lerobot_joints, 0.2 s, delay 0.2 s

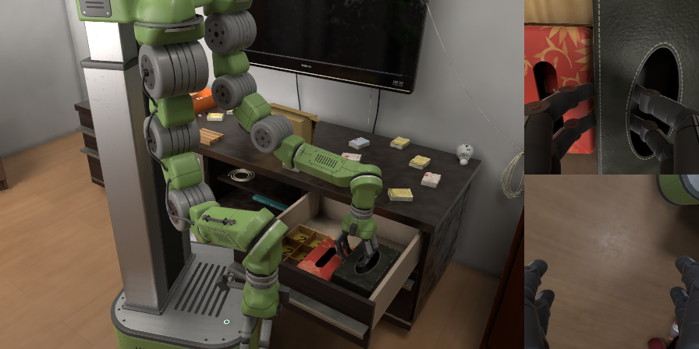R joints 43 -15 28 101 116 152 -16, 318 -415 545, 0 0 -100, 0 100 0, 126, tips 18 -74 147, 18 74 147, -18 74 147, -18 -74 147. L joints -23 3 38 44 147 106 -33, 488 22 440, -3 1 -100, 92 -39 -3, 30, tips 19 23 146, 18 -23 146, -18 -23 146, -18 22 146. Torso joints 435. Base. Camera 472 -1061 1271, -20 86 -47, 97 23 0
{"right_j1.pos": 42.5, "right_j2.pos": -15.2, "right_j3.pos": 28.4, "right_j4.pos": 101.3, "right_j5.pos": 116.2, "right_j6.pos": 152.4, "right_j7.pos": -16.3, "right_grip.pos": 100, "right_thumb_x.pos": 18.4, "right_thumb_y.pos": -73.8, "right_thumb_z.pos": 146.7, "right_index_x.pos": 18.4, "right_index_y.pos": 73.7, "right_index_z.pos": 146.7, "right_middle_x.pos": -18.4, "right_middle_y.pos": 73.7, "right_middle_z.pos": 146.7, "right_ring_x.pos": -18.4, "right_ring_y.pos": -73.7, "right_ring_z.pos": 146.7, "left_j1.pos": -23.3, "left_j2.pos": 3.5, "left_j3.pos": 37.8, "left_j4.pos": 44.4, "left_j5.pos": 146.6, "left_j6.pos": 105.6, "left_j7.pos": -33.2, "left_grip.pos": 24, "left_thumb_x.pos": 18.6, "left_thumb_y.pos": 23.2, "left_thumb_z.pos": 146.3, "left_index_x.pos": 18.4, "left_index_y.pos": -23.1, "left_index_z.pos": 146.3, "left_middle_x.pos": -18.4, "left_middle_y.pos": -23.0, "left_middle_z.pos": 146.1, "left_ring_x.pos": -18.4, "left_ring_y.pos": 22.1, "left_ring_z.pos": 146.3, "t1.pos": 434.9, "forward.pos": 0.0, "left.pos": 0.0, "turn_left.pos": 0.0}

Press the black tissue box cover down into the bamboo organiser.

{"right_j1.pos": 42.5, "right_j2.pos": -15.2, "right_j3.pos": 28.4, "right_j4.pos": 101.3, "right_j5.pos": 116.3, "right_j6.pos": 152.3, "right_j7.pos": -16.3, "right_grip.pos": 100, "right_thumb_x.pos": 18.4, "right_thumb_y.pos": -73.8, "right_thumb_z.pos": 146.7, "right_index_x.pos": 18.4, "right_index_y.pos": 73.6, "right_index_z.pos": 146.7, "right_middle_x.pos": -18.4, "right_middle_y.pos": 73.6, "right_middle_z.pos": 146.7, "right_ring_x.pos": -18.4, "right_ring_y.pos": -73.6, "right_ring_z.pos": 146.7, "left_j1.pos": -23.1, "left_j2.pos": 2.8, "left_j3.pos": 35.5, "left_j4.pos": 45.4, "left_j5.pos": 149.2, "left_j6.pos": 100.6, "left_j7.pos": -31.0, "left_grip.pos": 12, "left_thumb_x.pos": 18.6, "left_thumb_y.pos": 19.2, "left_thumb_z.pos": 144.3, "left_index_x.pos": 18.4, "left_index_y.pos": -18.1, "left_index_z.pos": 144.3, "left_middle_x.pos": -18.4, "left_middle_y.pos": -18.0, "left_middle_z.pos": 145.1, "left_ring_x.pos": -18.4, "left_ring_y.pos": 16.6, "left_ring_z.pos": 144.6, "t1.pos": 435.0, "forward.pos": 0.0, "left.pos": 0.0, "turn_left.pos": 0.0}
